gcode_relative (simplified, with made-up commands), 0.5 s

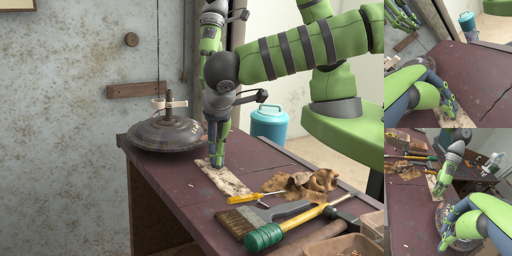R 571 -151 138, -6 -6 -100, 70 71 -8, 15, tips 15 26 146, 23 56 144, 6 56 144. L 667 58 18, 3 8 -100, 34 94 8, 0, tips 15 -35 146, 23 -44 144, 6 -45 144. Camera 1099 760 430, -43 -82 -37, -89 45 2

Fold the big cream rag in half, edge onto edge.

T1 G91 G1 X0.0 Y0.0 Z0.0 A0.0 B0.0 C0.0 S15.2
T2 G91 G1 X0.1 Y-0.7 Z13.1
T2 M100 (thumb) 0.2 -2.3 0.0
T2 M100 (index) -0.3 1.0 -1.0
T2 M100 (middle) 0.1 0.9 -0.3
